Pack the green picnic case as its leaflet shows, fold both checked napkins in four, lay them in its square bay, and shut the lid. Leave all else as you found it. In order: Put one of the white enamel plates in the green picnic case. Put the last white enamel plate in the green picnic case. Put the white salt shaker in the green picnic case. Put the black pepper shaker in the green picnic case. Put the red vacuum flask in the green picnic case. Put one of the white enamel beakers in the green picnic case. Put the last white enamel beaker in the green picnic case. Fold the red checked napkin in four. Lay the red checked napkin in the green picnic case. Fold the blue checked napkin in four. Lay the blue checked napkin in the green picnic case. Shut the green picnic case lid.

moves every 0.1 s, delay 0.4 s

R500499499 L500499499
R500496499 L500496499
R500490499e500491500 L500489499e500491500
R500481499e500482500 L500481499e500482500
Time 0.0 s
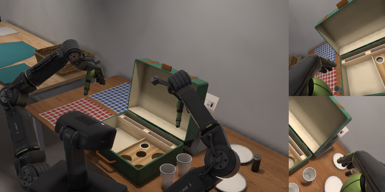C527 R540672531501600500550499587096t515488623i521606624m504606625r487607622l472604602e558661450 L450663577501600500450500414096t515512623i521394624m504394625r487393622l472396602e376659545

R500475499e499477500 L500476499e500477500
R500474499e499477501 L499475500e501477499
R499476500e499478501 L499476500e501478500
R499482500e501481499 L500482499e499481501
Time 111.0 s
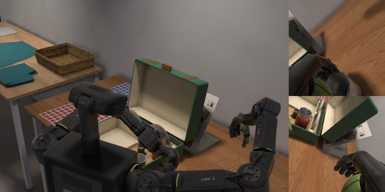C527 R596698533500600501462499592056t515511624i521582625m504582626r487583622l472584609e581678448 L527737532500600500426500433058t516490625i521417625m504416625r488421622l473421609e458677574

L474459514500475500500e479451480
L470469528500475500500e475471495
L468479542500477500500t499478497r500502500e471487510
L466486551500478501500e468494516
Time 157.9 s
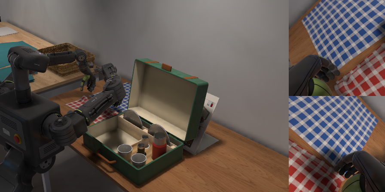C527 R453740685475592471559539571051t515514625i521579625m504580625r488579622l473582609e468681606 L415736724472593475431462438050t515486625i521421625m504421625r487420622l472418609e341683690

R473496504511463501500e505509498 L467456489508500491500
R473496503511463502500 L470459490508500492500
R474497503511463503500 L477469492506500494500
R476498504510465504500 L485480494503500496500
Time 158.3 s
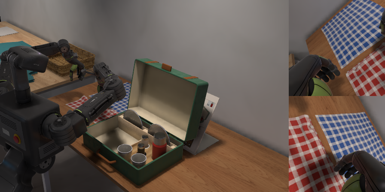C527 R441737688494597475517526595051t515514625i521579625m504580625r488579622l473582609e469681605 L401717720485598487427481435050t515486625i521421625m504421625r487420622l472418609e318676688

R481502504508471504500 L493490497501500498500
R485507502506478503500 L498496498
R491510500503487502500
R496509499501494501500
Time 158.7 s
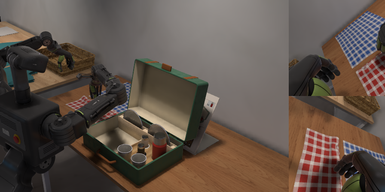C527 R430736691503599490463510592051t515514625i521579625m504580625r488579622l473582609e471687605 L389700717498600499426498433050t515486625i521421625m504421625r487420622l472418609e302677682

hold
R500500498
hold
hold
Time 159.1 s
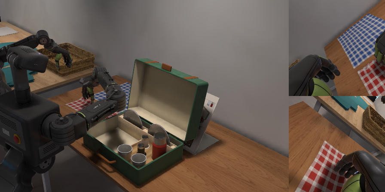C527 R423739693500600499434500575051t515514625i521579625m504580625r488579622l473582609e469696607 L387698717500600500426500433050t515486625i521421625m504421625r487420622l472418609e300677681

R500500499
R501506501
R502512503
R504516505501499500500
R504518506501498500500
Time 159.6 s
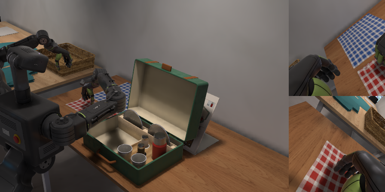C527 R423740693500600499433500574051t515514625i521579625m504580625r488579622l473582609e469697607 L387698717500600499426500433050t515486625i521421625m504421625r487420622l472418609e300677681

R504519506
R503518506500499499500
R503516505500499499500
R502515504
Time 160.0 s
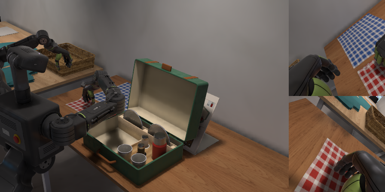C527 R423744694500600499433500574051t515514625i521579625m504580625r488579622l473582609e468700608 L387698717500600499426500433050t515486625i521421625m504421625r487420622l472418609e300677681

R502510501501499500500
R501505499
R501505499500500500500t500502499
L501499500
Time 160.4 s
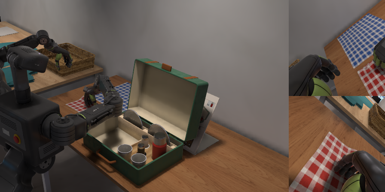C527 R425753698500600499431501572051t515514625i521579625m504580625r488579622l473582609e465705610 L387698717500600499426499433050t515486625i521421625m504421625r487420622l472418609e300677681

R501504499m500500501
R501503498t500503500i499501500
hold
Rm500501501
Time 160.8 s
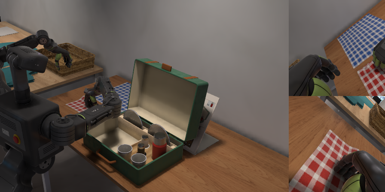C527 R425755698501600500431500572051t515513624i521579625m504579625r488579622l473582609e464706610 L387698716500600500426500433050t515486625i521421625m504421625r487420622l472418609e300677682

hold
Rt500503500m499502501
Rt500506500i501495500m500496500r500495500l500495500
R501503498
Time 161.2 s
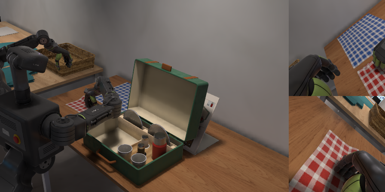C527 R425755698500600500431500572050t515514624i520579625m504579625r488579622l473582609e464706610 L387698717500600499426500433050t515486625i521421625m504421625r487420622l472418609e300677682

Ri500495500m500495500r500495500l500495500
Rt500505500i500495500m500496500r500495500l500495500
R501502498m500496500r500495500l500495500
Ri500496500m500496500r500495500l500495500
Rt500499500i500496500m500496500r500495500l500495500
Ri500496500m500496500r500495500l500495500
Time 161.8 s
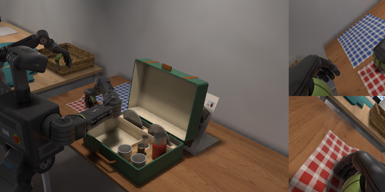C527 R425755698500600500431500572044t515516624i521575625m504575625r488574622l473577609e464706610 L387698717500600499426500433050t515486625i521421625m504421625r487420622l472418609e300677682

Ri500496500m500496500r500495500l500495500
Ri500495500m500496500r500495500l500495500
R501503498m500496500r500495500l500495500
Ri500495500m500496500r500495500l500495500
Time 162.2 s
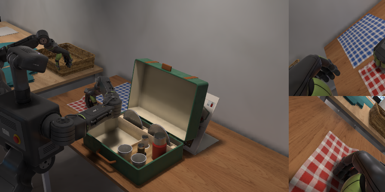C527 R426755698500600500431500572037t515517624i521570625m504570625r488567622l473569609e464706610 L387698717500600499426500433050t515486625i521421625m504421625r487420622l472418609e300677682

Ri500495500m500496500r500495500l500495500
Ri500494500m500496500r500495500l500495500
Ri500494499m500496500r500495500l500495500
Ri500493499m500496500r500495500l500495500
